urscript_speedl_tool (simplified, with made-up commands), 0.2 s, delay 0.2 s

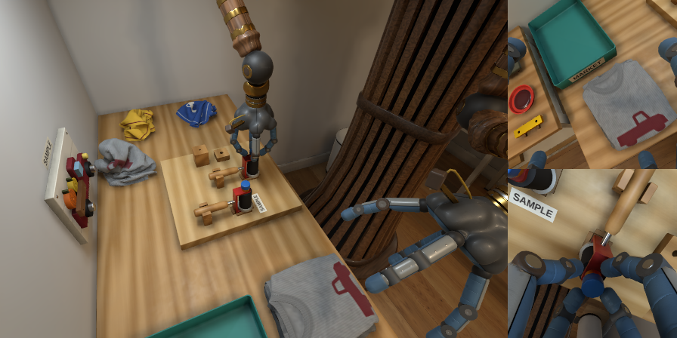R 17 559 669, -1 100 0, -9 0 100, 36, tips 0 -29 178, 27 0 178, 0 27 178, -28 0 179. L 246 424 203, -67 73 -15, -45 -24 86, 195, tips 0 110 179, 110 0 179, 0 -110 179, -110 0 179. Base. Camera 699, 2 69 72, 100 -3 0

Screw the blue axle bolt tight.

right: speedl(in_tool([0.001, 0.001, -0.001, 0.00, 0.00, 0.00]), a=5)
right: rq_move(208)
right: set_thumb([0.000, 0.000, 0.000])
right: set_index([0.000, 0.000, 0.000])
right: set_middle([0.000, 0.000, 0.000])
right: set_ring([0.006, 0.000, 0.000])
left: speedl(in_tool([0.000, 0.004, -0.001, 0.00, 0.00, 0.00]), a=5)
left: rq_move(0)
left: set_thumb([0.000, 0.000, 0.000])
left: set_index([0.000, 0.000, 0.000])
left: set_middle([0.000, 0.000, 0.000])
left: set_ring([0.000, 0.000, 0.000])
set_base([0.000, 0.000, 0.00])
